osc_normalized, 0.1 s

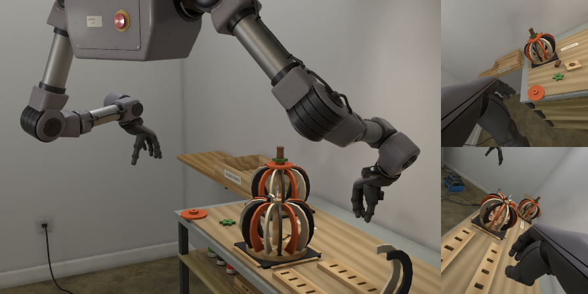R 365 -452 213, 1 3 -100, 60 80 3, 18, tips 15 30 124, 22 63 125, 5 63 125, -11 40 66, -27 38 60. L 372 324 259, 0 0 -100, -100 0 0, 96, tips 15 12 123, 26 -105 124, 5 -106 125, -16 -106 122, -40 -102 103. Base. Camera -971 -943 697, 80 57 -21, 58 -82 0

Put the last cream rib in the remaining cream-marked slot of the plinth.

[-0.062, -0.112, -0.036, -0.008, -0.003, 0.043, 0.63, 0.000, 0.000, 0.000, 0.000, 0.000, 0.000, 0.000, 0.000, 0.000, 0.000, 0.000, 0.000, 0.000, 0.000, 0.000, 0.000, 0.000, 0.000, 0.000, 0.000, 0.000, -1.00, 0.000, 0.000, 0.000, 0.000, 0.000, 0.000, 0.000, 0.000, 0.000, 0.000, 0.000, 0.000, 0.000, 0.000, 0.000, 0.000, 0.000, 0.000]
